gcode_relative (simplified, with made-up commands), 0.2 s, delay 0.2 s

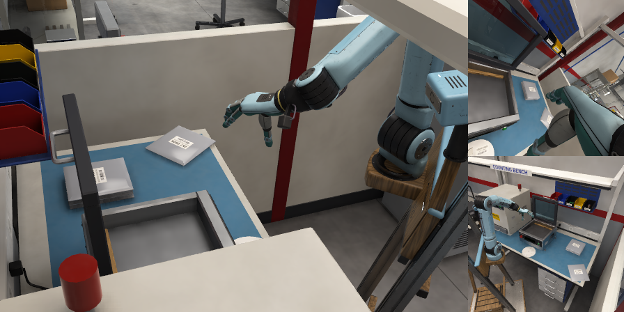R 554 258 1345, 23 -18 -96, 97 4 23, 96, tips 15 -12 123, 21 106 124, 4 106 125, -13 107 122, -28 104 102. Camera 185 1244 2016, 31 -75 -58, -91 -41 5

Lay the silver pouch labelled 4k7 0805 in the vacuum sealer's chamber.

G91 G1 X33.3 Y-23.3 Z-25.8 A-0.8 B-0.8 C0.0 S96.0
